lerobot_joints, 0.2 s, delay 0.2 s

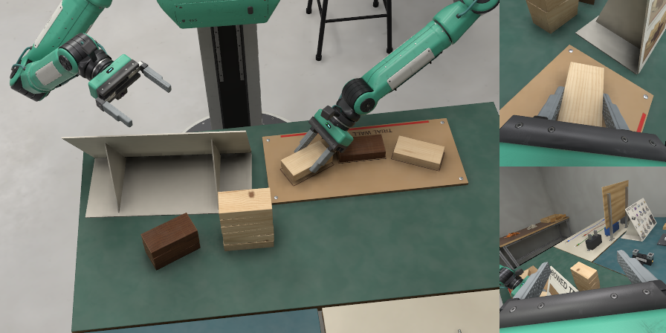R joints 17 42 -6 140 -116 52 5, 507 -163 370, 66 73 -15, 74 -67 -4, 110. L joints 59 70 -102 126 -136 17 13, 430 192 42, 36 -65 -67, -88 -48 0, 60. Torso joints 671. Base. Camera 1594 70 1516, -62 -1 -79, 4 100 -5
{"right_j1.pos": 17.4, "right_j2.pos": 42.1, "right_j3.pos": -6.1, "right_j4.pos": 139.6, "right_j5.pos": -116.5, "right_j6.pos": 51.8, "right_j7.pos": 4.5, "right_grip.pos": 100, "left_j1.pos": 59.1, "left_j2.pos": 70.4, "left_j3.pos": -101.9, "left_j4.pos": 126.4, "left_j5.pos": -136.1, "left_j6.pos": 17.2, "left_j7.pos": 12.7, "left_grip.pos": 54, "t1.pos": 670.7, "forward.pos": 0.0, "left.pos": 0.0, "turn_left.pos": 0.0}

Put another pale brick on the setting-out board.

{"right_j1.pos": 17.4, "right_j2.pos": 42.1, "right_j3.pos": -6.1, "right_j4.pos": 139.7, "right_j5.pos": -116.5, "right_j6.pos": 51.8, "right_j7.pos": 4.5, "right_grip.pos": 100, "left_j1.pos": 56.4, "left_j2.pos": 69.7, "left_j3.pos": -100.6, "left_j4.pos": 125.2, "left_j5.pos": -138.7, "left_j6.pos": 16.5, "left_j7.pos": 13.7, "left_grip.pos": 72, "t1.pos": 670.7, "forward.pos": 0.0, "left.pos": 0.0, "turn_left.pos": 0.0}
